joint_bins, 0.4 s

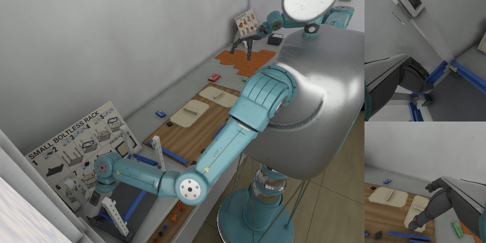R joints 57 91 -54 133 69 -50 67, 412 -301 354, 8 39 -92, 99 -15 2, 96, tips 15 -12 123, 21 106 124, 4 106 125. L joints 12 42 15 73 5 -88 78, 350 665 112, 1 -6 -100, 19 -98 6, 10, tips 15 -32 125, 21 -58 125, 4 -56 126. Torso joints 406. Base. Camera -124 690 835, 55 -53 -65, -73 -68 -6

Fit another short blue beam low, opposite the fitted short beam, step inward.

128 128 128 128 128 128 128 255 128 128 128 128 128 128 128 128 128 128 128 128 127 128 129 128 78 128 152 130 128 115 129 128 113 130 128 128 128 128
